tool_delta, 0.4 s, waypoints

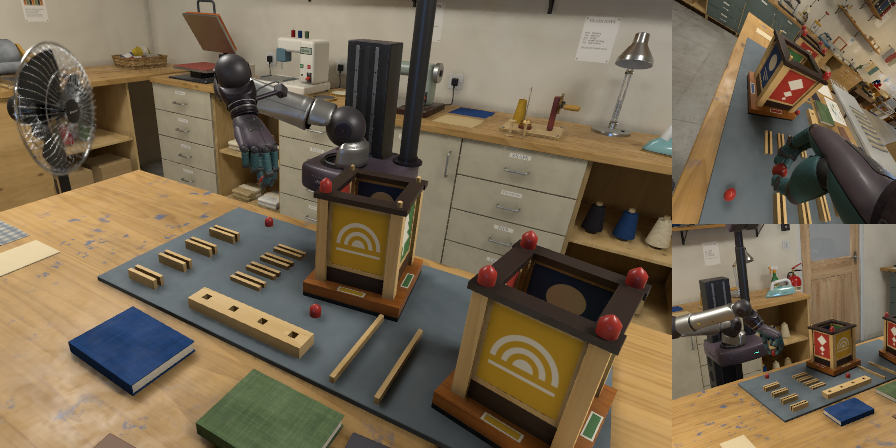R -140 349 923, 0 100 1, 54 0 -84, 13, tips 15 32 124, 24 59 125, 7 60 126, -10 42 58, -21 41 53. Base. Camera 493, 2 44 90, 100 -5 0

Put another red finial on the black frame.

R556603429499500495487t500507499i499497499m500496499r500500500l500500500 B500500500
